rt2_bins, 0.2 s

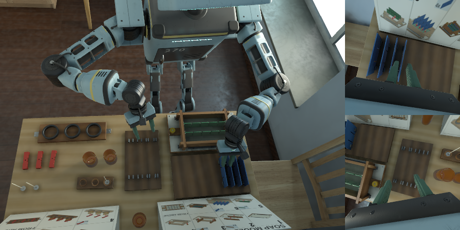R 462 -235 961, 40 15 -91, 35 -94 0, 60. L 629 97 901, 43 -3 -90, -9 -100 -1, 22. Base. Camera 861 -299 1914, -43 18 -88, 18 98 11

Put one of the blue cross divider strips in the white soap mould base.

0 128 128 128 128 128 128 115 131 127 117 128 128 128 205 128 128 128
